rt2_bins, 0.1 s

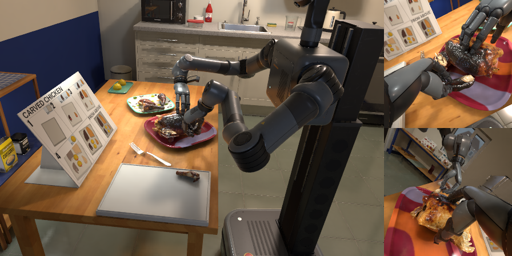R 463 -218 837, -1 36 -93, -5 93 36, 96, tips 17 -9 123, 29 102 124, 6 108 124, -18 104 121. L 415 -59 828, -24 -23 -94, -97 12 22, 5, tips 16 -43 121, 25 -63 124, 6 -66 123, -14 -62 121. Base. Camera 500 996 1411, -6 -88 -48, -100 4 5

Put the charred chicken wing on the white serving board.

0 128 128 132 131 128 130 17 128 132 129 128 127 128 128 128 128 128 128 128 134 137 135 130 131 120 255 128 128 128 128 128 128 128 128 128 128 128 128 128 128 128
